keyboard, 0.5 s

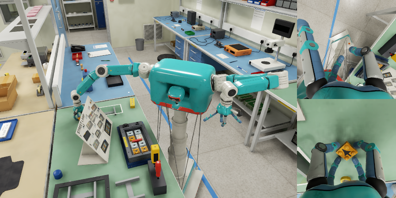R -585 1056 1429, 0 100 1, -72 -1 70, 48, tips 0 -31 123, 30 0 123, 0 30 123, -30 0 123. L 392 760 956, 0 100 1, -11 1 -99, 22, tips 0 18 123, 95 0 110, 0 -18 124, -96 0 108. Base. Camera 1071, -1 53 85, 100 3 0

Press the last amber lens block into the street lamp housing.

R> f1 w1 x14 thumb 0 10 0 index -10 0 0 middle 0 -5 0 ring 5 0 0
